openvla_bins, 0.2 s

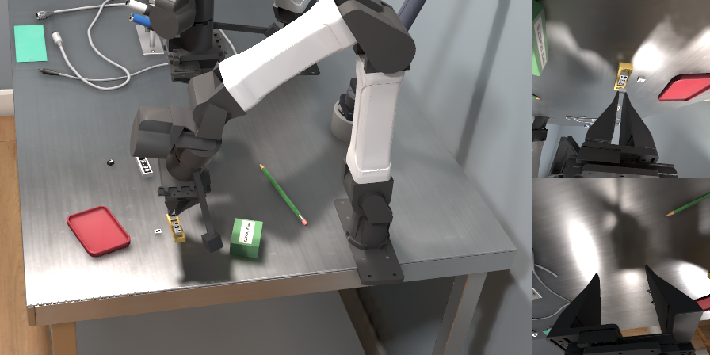R -82 -160 1570, -6 79 62, 22 61 -76, 75. L -145 52 1401, -33 34 88, -93 5 -36, 9. Camera 939, 9 -79 -61

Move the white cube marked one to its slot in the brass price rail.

128 128 128 128 128 128 255 129 131 130 129 130 126 0
